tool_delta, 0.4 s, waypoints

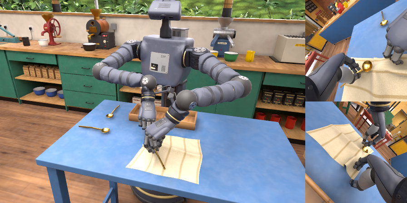R 4 518 807, 0 100 2, -1 2 -100, 37, tips 15 21 125, 23 72 125, 6 74 125, -10 40 66, -22 39 60. L 19 490 649, 0 100 0, 96 0 28, 3, tips 15 -39 125, 24 -57 125, 6 -56 125, -10 -43 56, -22 -42 51. Base. Camera 533, 1 42 91, 100 -2 0

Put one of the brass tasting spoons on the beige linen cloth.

R499497502501500500499t500500500i501501500m501497501r500500500l500500500 L499503501500500488497t500490497i499504498m500503499r500500500l500500500
